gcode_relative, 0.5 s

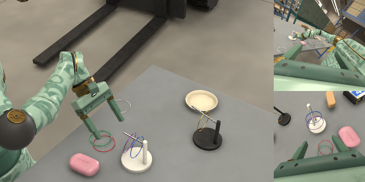R 458 -362 930, 38 -49 -79, -83 -55 -7, 82. L 372 70 1172, -21 -98 -7, -91 17 38, 110. Camera 343 -1181 1746, 18 75 -64, 97 -24 -1

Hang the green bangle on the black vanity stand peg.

T1 G91 G1 X-17.2 Y27.9 Z-22.5 A22.8 B16.2 C-5.6 S76.1
